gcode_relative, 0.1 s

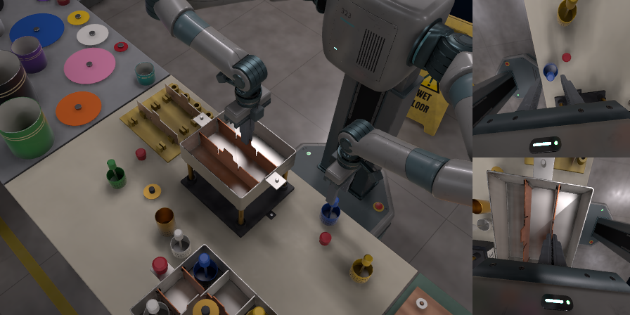R 483 -81 1020, 0 0 -100, -100 1 0, 2. L 404 200 954, 1 0 -100, 100 0 1, 50. Base. Camera 1089 481 2111, -40 -40 -82, -71 70 1

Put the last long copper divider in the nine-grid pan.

T1 G91 G1 X-0.3 Y0.5 Z0.0 A0.0 B0.0 C0.0 S16.7
